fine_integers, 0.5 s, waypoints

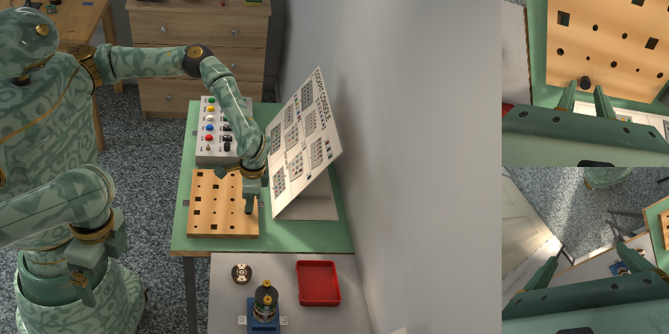R 424 -308 259, 0 0 -100, 0 100 0, 110. L 584 137 41, -1 1 -100, -28 96 1, 33. Base. Camera 763 -707 969, -15 72 -68, 96 26 5
42428,-30840,25944,-12,-31409,-6,11000,58383,13667,4128,4445,-31065,-213,3325,0,0,0

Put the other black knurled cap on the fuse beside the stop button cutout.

42487,-30854,25942,-11,-31413,-3,11000,58319,13680,2100,4433,-31059,-212,3325,-7,5,2
